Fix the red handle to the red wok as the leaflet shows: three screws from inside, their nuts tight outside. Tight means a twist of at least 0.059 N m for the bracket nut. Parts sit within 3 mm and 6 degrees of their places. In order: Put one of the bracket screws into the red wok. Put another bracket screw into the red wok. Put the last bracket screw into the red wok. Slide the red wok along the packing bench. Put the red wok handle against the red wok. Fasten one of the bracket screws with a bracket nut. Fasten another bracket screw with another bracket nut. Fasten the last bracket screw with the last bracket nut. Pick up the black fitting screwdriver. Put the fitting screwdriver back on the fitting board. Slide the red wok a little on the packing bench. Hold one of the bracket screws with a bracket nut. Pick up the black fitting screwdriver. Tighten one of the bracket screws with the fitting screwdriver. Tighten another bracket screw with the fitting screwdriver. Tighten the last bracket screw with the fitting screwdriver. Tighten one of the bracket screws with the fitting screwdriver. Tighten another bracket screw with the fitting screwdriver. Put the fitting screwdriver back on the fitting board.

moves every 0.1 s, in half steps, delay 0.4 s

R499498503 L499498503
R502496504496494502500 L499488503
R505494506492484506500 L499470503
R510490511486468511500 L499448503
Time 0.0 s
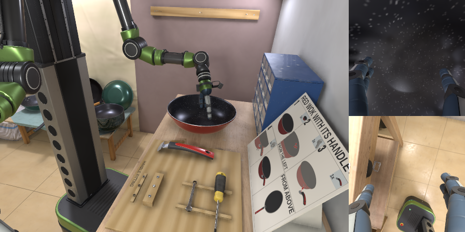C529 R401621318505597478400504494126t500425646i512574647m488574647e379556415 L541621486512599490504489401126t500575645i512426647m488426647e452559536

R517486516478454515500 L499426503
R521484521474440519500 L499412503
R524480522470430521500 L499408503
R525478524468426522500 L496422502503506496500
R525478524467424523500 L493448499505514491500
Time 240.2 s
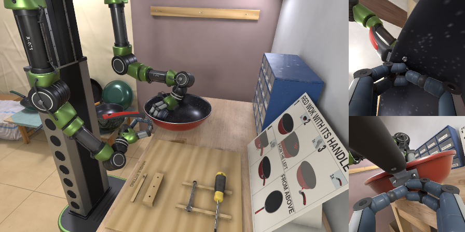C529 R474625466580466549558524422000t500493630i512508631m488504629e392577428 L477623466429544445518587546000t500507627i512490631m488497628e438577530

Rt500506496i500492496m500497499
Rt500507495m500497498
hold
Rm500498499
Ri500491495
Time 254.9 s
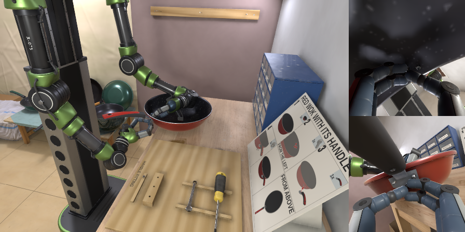C529 R475625467580466549558524422000t500493628i512509632m488502628e392577428 L476621468415534460509435425000t500506629i512492631m488496629e448576528

L498498501512494506500t500505500i500495500m500495500
L501496502527486514500t500505500
L501496502549474528500i500498500m500496501
L503496501568462540500
L502496499581456548500m500498501
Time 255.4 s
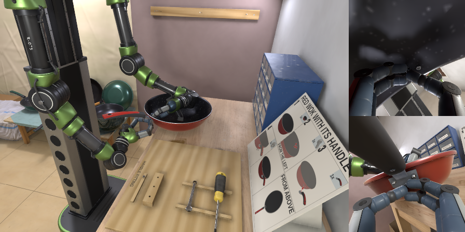C529 R475625467580466549558524422000t500493629i512508631m488502628e392577428 L476621468415534461509435425000t500508629i512491630m488494629e448576527

L501496497587452551500m500498501
L500496496588450553500
L500498496589450555500m500499501
L502498495589450555500
L503500496590452554500
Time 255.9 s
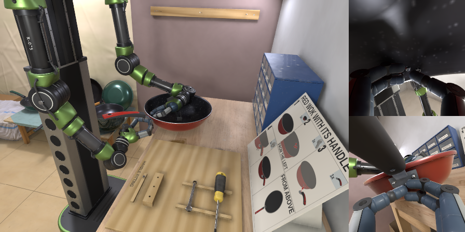C529 R475625467580466549558524422000t500492630i512508631m488502628e392577428 L476621468415532457533468411007t500513629i512488630m488489629e441577530

L503500496591452551500
L503500496591452551500
L503500496591452551500
L503502496591452551500
L502504499591452551500
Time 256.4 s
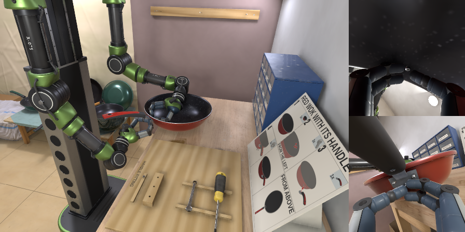C529 R475625467580466549558524422000t500492630i512508631m488502628e392577428 L477621467420530448560539430008t500513629i512488630m488488631e431577533

L502504499591452551500
L502504499588456549500
L499504498579460544500
L499502498557472530500
L497502499533484517500
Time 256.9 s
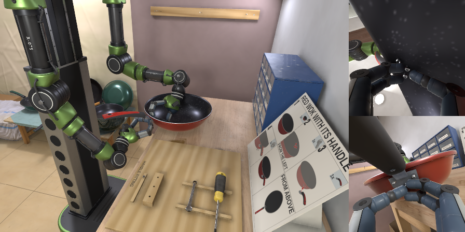C529 R475625467580466549558524422000t500492630i512508631m488502628e392577428 L477621466426536444548587492008t500513629i512488630m488488631e431577533

hold
hold
hold
hold
L497498499m500501500
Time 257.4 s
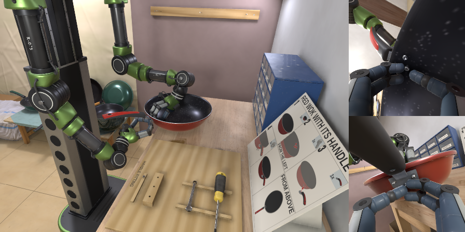C529 R475625467580466549558524422000t500492630i512508631m488502628e392577428 L478622466429543445520588543008t500513629i512488630m488488631e438577530

Lt500498499i500502499m500502499
L496498497t500496500i500505500m500505500
Lm500505500
Lt500496501i500504501
L498500501497502499500t500496501i500499500m500505500
L498500501491504495500t500499500i500501499m500501500
L498500501485508492500t500498498i500503498m500502499
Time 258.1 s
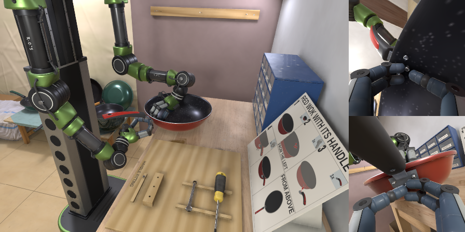C529 R475625467580466549558524422000t500492630i512508631m488502628e392577428 L478622466429544445518587546007t500512629i512488630m488489630e439577530

L496498502475512485500
Rt500507495i500491495 L496498502465518479500t500496498i500506498m500503499
L496498502453524472500t500496498m500503499
L496496500441530466500i500507497
L496496500433534461500t500495497m500502498
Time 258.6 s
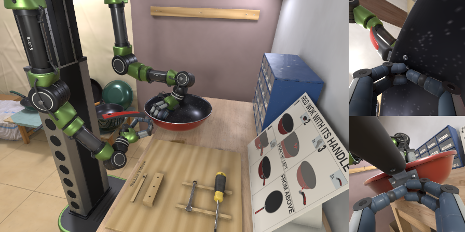C529 R475625467580466549558524422000t500492630i512507630m488502628e392577428 L477622466429543445520588542000t500508629i512490631m488495630e438577530

L496496500429536459500i500507496m500502498
L496496502426536456500t500494497i500508496
L495498503425536454500
L495498503423538455500t500493496m500503499
L495498503423538455500
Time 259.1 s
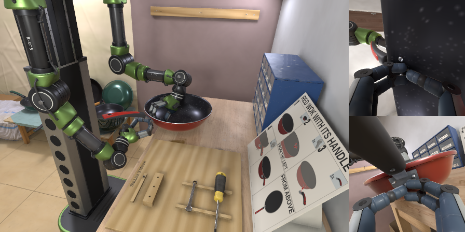C529 R475625467580466549558524422000t500492630i512507630m488502628e392577428 L477622466426538444542591507000t500507629i512491632m488497629e433577533

L495498503423538455500
L495500503423536455500
L496500502425538454500
L496500502425538454500
L496500502425538454500
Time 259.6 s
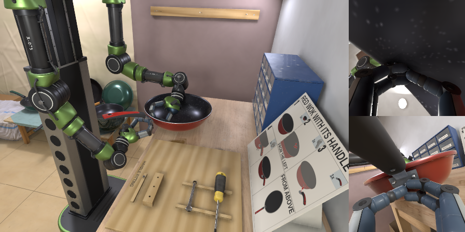C529 R475625467580466549558524422000t500492630i512508630m488502628e392577428 L477621466422532446560563450000t500507629i512492631m488498629e430577534

L497500504425538454500
L497500504425540454500
L497500504426540456500
L496500502432536460500t500494496i500506497m500501499
L496500502438532463500t500496497i500505498m500499500
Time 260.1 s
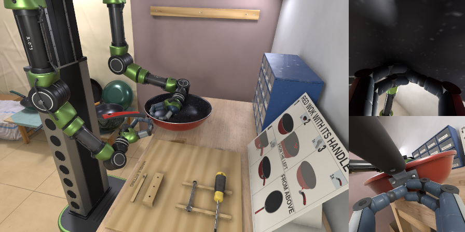C529 R475625467580466549558524422000t500492630i512508631m488502628e392577428 L476621467418530452552507415000t500507629i512492631m488498629e434577532

L496500502448526470500
L496500502457522476500t500496498
L498500501473514486500
hold
hold
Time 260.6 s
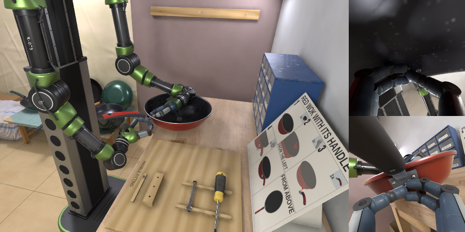C529 R475625467580466549558524422000t500492630i512508631m488502628e392577428 L476621468415533458523452415000t500508629i512492631m488498629e443577529

L497500499499502498500
hold
hold
Lt500498499i500502499
Lt500500501i500501500
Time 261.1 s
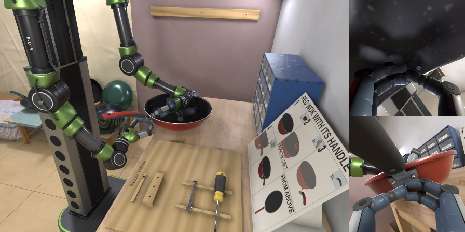C529 R475625467580466549558524422000t500492630i512508631m488502628e392577428 L476621468415534460509435425000t500508630i512492631m488497629e448576528

L498500501t500502500i500498500m500498500
L498498501503498501500t500503500i500497500m500497500
L499498503513492509500t500505500i500495500m500495500
L501496502530484517500m500494500
L503496501552472530500t500503500i500498500m500494501
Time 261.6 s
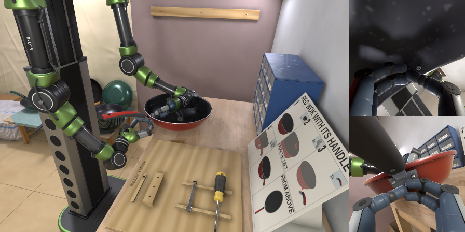C529 R475625467580466549558524422000t500492630i512508631m488502628e392577428 L476621468415534461508435425000t500508630i512492631m488497629e448576527

L502496499571462541500
L501496497582454549500
L501496497588452553500
L501498497588450553500
L501498497590450554500
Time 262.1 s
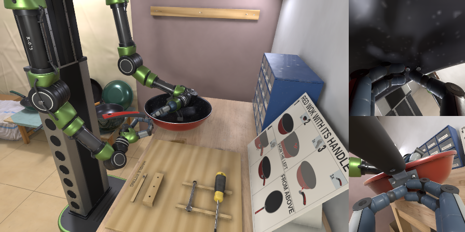C529 R475625467580466549558524422000t500492630i512508631m488502628e392577428 L476621468415533459519447417006t500512630i512487631m488491629e445577529

L502498495590450552500
L502498495590452552500
L502500495590452552500
L501502497591452551500
L502502499592452553500
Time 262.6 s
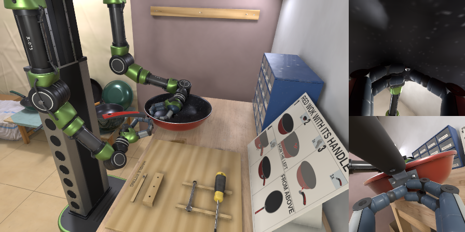C529 R475625467580466549558524422000t500492630i512508631m488502628e392577428 L477621467418530451554514417008t500513630i512487631m488489630e433577532

L504502498591452551500
L504502498591452551500
Rt500508495i500491495 L502502499591452551500
L499504498585456548500
L499504498575462541500
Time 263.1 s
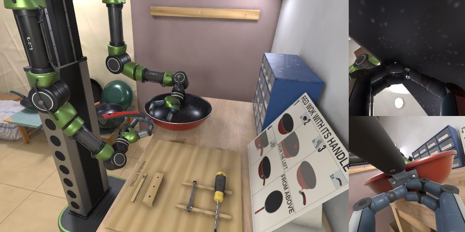C529 R475625467580466549558524422000t500492630i512508631m488502628e392577428 L477621467423533445557575466008t500513630i512487631m488489630e430577534

L497504499551474528500
hold
L498500501512496506500
hold
hold
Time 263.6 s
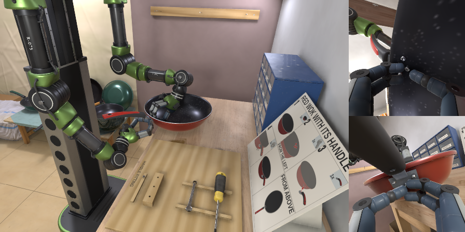C529 R475625467580466549558524422000t500492630i512508631m488502628e392577428 L478622466428542444526590533008t500513630i512487631m488489630e436577531

hold
hold
hold
hold
hold
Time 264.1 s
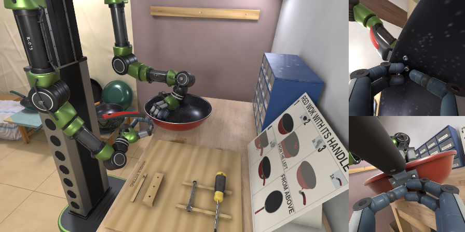C529 R475625467580466549558524422000t500492630i512508631m488502628e392577428 L478623466429544445518587546008t500513630i512487631m488489630e439577530

hold
L497500499t500499499i500501499
L496500497t500497498i500502499m500501500
Lt500496500i500504500m500503501
Lt500496500i500505500m500504500
Lt500496501m500505500
L498498501497500499500t500496500i500501500m500505500
L496498502492504497500t500499499i500502499m500501500
L496498502485508492500t500497497i500504497m500502498
L496498502475512485500t500497497i500505497
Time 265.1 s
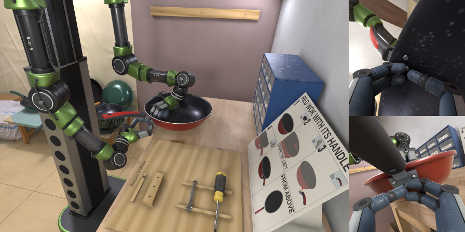C529 R475625467580466549558524422000t500492630i512508631m488502628e392577428 L477623466429544445518587546001t500509629i512491631m488491630e439577530

L496498502465518479500
L498498501453524472500t500495497i500506497m500502499
L496498502441530466500
L496496502433534461500
L496496502428536457500t500495497i500507497
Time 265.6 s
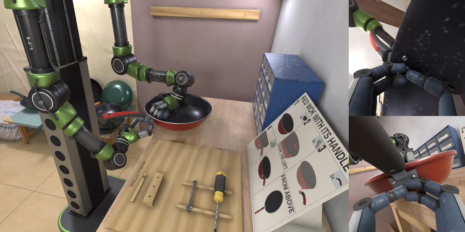C529 R475625467580466549558524422000t500492630i512508631m488502628e392577428 L477622466428542445525590537000t500508629i512491631m488495629e437577531

L496496502426536456500t500494496i500507496m500502499
L496498502426536456500t500493496i500508496
L496498502423536455500m500502499
L496498502423538455500
L495498503423538455500
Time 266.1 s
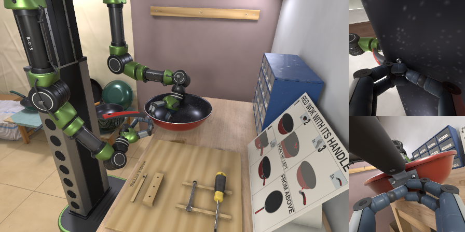C529 R475625467580466549558524422000t500493629i512508631m488502628e392577428 L477622466425536444550586489000t500507629i512491631m488496628e432577533

L495500503425538454500
L497500504425536454500
L497500504423538455500
L497500504423538455500
Rt500506497 L497500504423540455500
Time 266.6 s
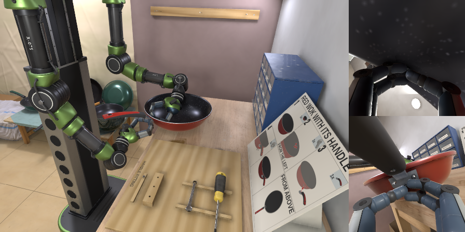C529 R475625467580466549558524422000t500493629i512509632m488502628e392577428 L476621466420531448560548436000t500507629i512491631m488497628e430577534

L499500503425540454500
L499500503426540456500
L499500503429536459500
L498500501436534464500
L498502501448528470500
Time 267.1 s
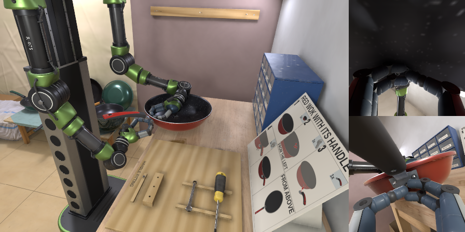C529 R475625466580466549558524422000t500494629i512509632m488502628e392577428 L476621467417531454545489411000t500506629i512490631m488497628e435577532

Rt500505497i500489492 L500500500457524476500
hold
L497500499486508494500
hold
L497500499497502499500
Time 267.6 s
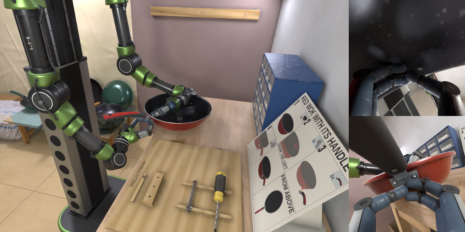C529 R475625466580466549558524422000t500494629i512509632m488502628e392577428 L475621468415534459516442420000t500506629i512490631m488497628e445577529

hold
hold
hold
L498500501500500500500
hold
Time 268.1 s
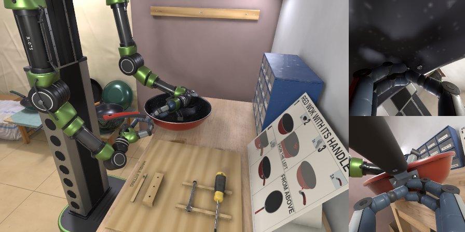C529 R475625466580466549558524422000t500494629i512509632m488502628e392577428 L476622468415534460509435425000t500506629i512490631m488497628e447576528

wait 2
Lt500494496
L497498499501502502500t500498498i500504498m500498501
Lt500504500i500500499m500493502
Rt500504498i500488492 L500498500504502503500t500507501i500498500m500491503
L500498500515494508500t500507501i500497500m500493502
L501496502531486518500t500504501
L501496502553472532500
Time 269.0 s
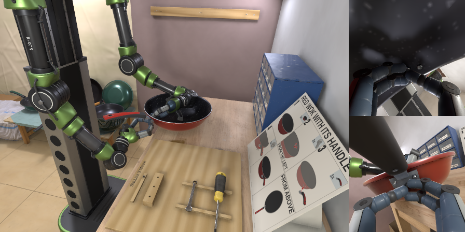C529 R475625466580466549558524422000t500494629i512509632m488502628e392577428 L476622468415535460509434425000t500506629i512490631m488497628e447576528

Rt500507496i500490494 L500496500571462541500
L500496500582454549500
L501496497587452551500
L501498497588450553500
L502498495590450554500
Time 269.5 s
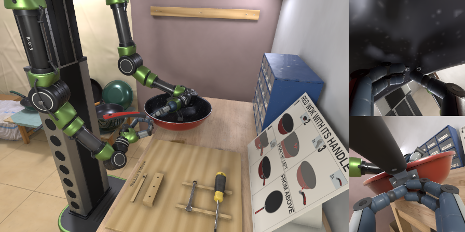C529 R475625467580466549558524422000t500492630i512507630m488502628e392577428 L476621468415534460516443419008t500513630i512488631m488489631e445577529

L502498495590450554500
L502498495590452552500
Ri500491495 L501500497590452552500
L501502497590452552500
L501502497591452551500
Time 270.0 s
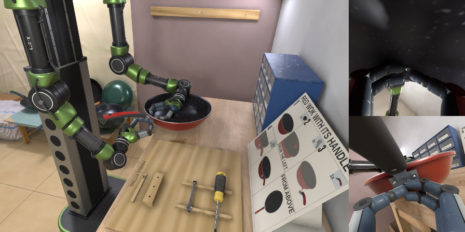C529 R475625467580466549558524423000t500492630i512507630m488502628e392577428 L476621467417530452552506415008t500513630i512488631m488488631e433577532

L504502498591452551500
L504502498592452553500
L504504498591452551500
L501504497585456548500
L499504498575462541500
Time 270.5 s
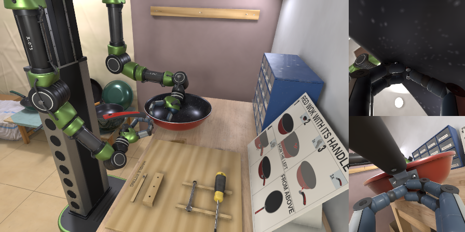C529 R475625467580466549558524422000t500492630i512507630m488502628e392577428 L477621466424533445557575466008t500513630i512488630m488488631e430577534

L497502499551474528500
hold
L496500502512496506500
Rt500508495i500492496
hold
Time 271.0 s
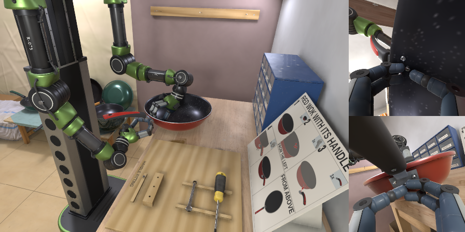C529 R475625467580466549558524422000t500492630i512507630m488502628e392577428 L478622466429542444526590534008t500513630i512488630m488488631e436577531

hold
hold
hold
hold
hold
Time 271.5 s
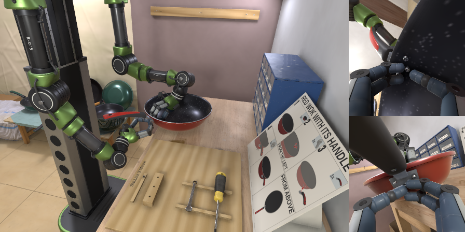C529 R475625467580466549558524422000t500492630i512507630m488502628e392577428 L477623466429544445518587546008t500513630i512488630m488488631e438577530

L499500498t500498500i500502500m500501500
L498502496t500498499m500502499
Lt500495497i500503498m500504498
Lt500493495i500505497m500506497
Lt500493495i500505497m500506497
L498500501497500499500t500495497i500505498
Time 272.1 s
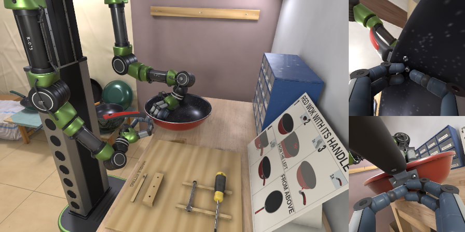C529 R475625467580466549558524422000t500492630i512507630m488502628e392577428 L478623466429544445518587546008t500513630i512488630m488488631e439577530

L498500501492504497500t500497499i500504499m500502500
L498498501485508492500t500499501i500502500m500499502
L497498499475514485500t500500501m500498502
L496498500465518479500i500503499
L496496500453524472500t500499500i500503499
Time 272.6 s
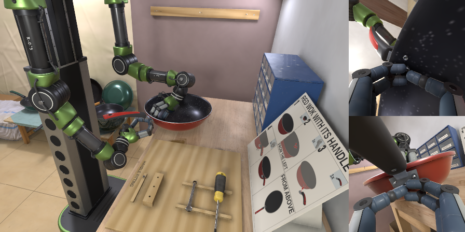C529 R475625467580466549558524422000t500492630i512507630m488502628e392577428 L478623466429544445518587546000t500508626i512490629m488494628e439577530

Rt500508494i500492497 L496496502441528466500m500501500
L496496502433534461500t500498500
L495496503429536459500t500497498i500504498m500502499
L495496503426536456500t500496498
L495496503425536454500t500496497i500505497m500502499
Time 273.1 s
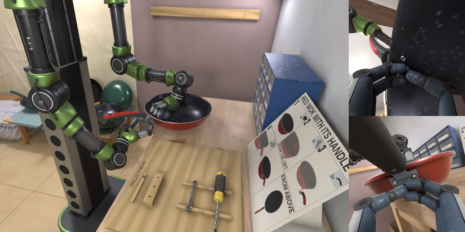C529 R475625467580466549558524422000t500492630i512508630m488502628e392577428 L477623465428541444531591527000t500508627i512491630m488494629e436577532

L495498503423538455500t500495497i500506497m500502499
L495498503423538455500
L495500503423538455500t500494497i500507497m500502499
L495500503423538455500
L496500502425538454500m500502499
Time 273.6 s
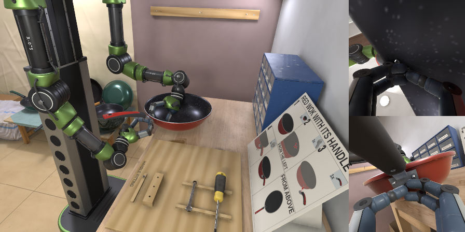C529 R475625467580466549558524422000t500493630i512508632m488502628e392577428 L477621466424534445556578472000t500507628i512491630m488495629e430577534

L496500502425538454500
L496502502425538454500
Rt500506496i500490494 L496500502425538454500i500509495m500502499
L497502504425540454500
L497502504426540456500
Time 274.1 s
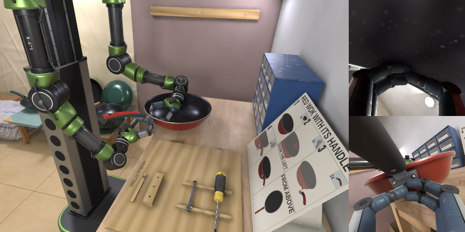C529 R475625467580466549558524422000t500493629i512509632m488502628e392577428 L476621466419530449559531425000t500506627i512490631m488497628e431577533

L499502503430538461500
L498502501437534466500
L498502501448528470500
L498502501457524476500
L498500501472516484500
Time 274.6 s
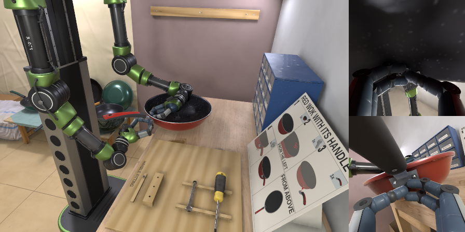C529 R475625467580466549558524422000t500493629i512509632m488502628e392577428 L476621467417532455539477411000t500506627i512490631m488497628e439577531

hold
L497500499
Ri500489493
hold
hold
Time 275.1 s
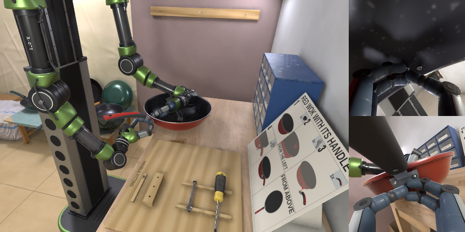C529 R475625466580466549558524422000t500493629i512509632m488502628e392577428 L476621468415534460511437423000t500506628i512490631m488497628e447577528

L498498501500500500500
hold
hold
hold
L498500501500500500500
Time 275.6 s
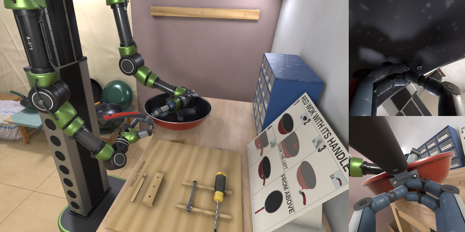C529 R475625466580466549558524422000t500493629i512509632m488502628e392577428 L476621468415534460509434425000t500506628i512490631m488497628e448576528

hold
hold
hold
Lt500497498i500507496
L497500499t500499500i500502499m500501500
Lt500501500i500499500m500499500
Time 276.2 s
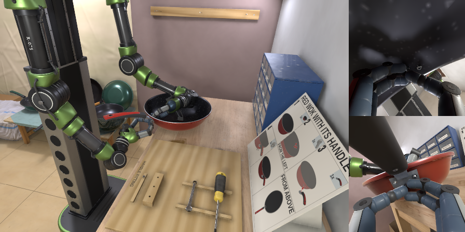C529 R475625466580466549558524422000t500493629i512509632m488502628e392577428 L476621468415535460509434425000t500506628i512490631m488497628e447576528

L498500501504498503500t500502500i500497500m500497500
L500498500515492508500t500504500i500496500m500496500
L501496502531484518500
L503496501553472532500t500503500i500497500
L501496502570462544500t500502501i500501500m500496501
L502496499582454551500t500502501i500501500m500496501
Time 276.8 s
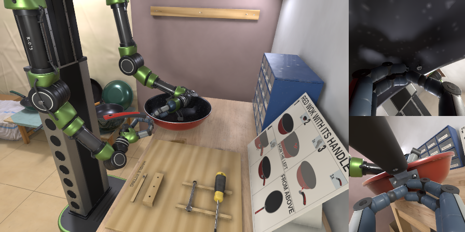C529 R475625466580466549558524422000t500493630i512509631m488502628e392577428 L476622468415534459510435424000t500507628i512489630m488495628e447576528

L501496497588450553500t500502501m500496501
L500498496589450555500m500497501
L500498496589450555500
Rt500506497i500489493 L502498495591450556500m500499501
L503498496590450554500
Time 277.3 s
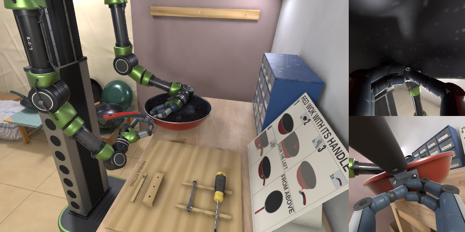C529 R475625467580466549558524422000t500493630i512508631m488502628e392577428 L476621468416531455540478411006t500512629i512488630m488490629e440577530

L503500496592450553500
L503502496592452553500
L503502496592452553500
L502502499593452555500
L502502499592450553500
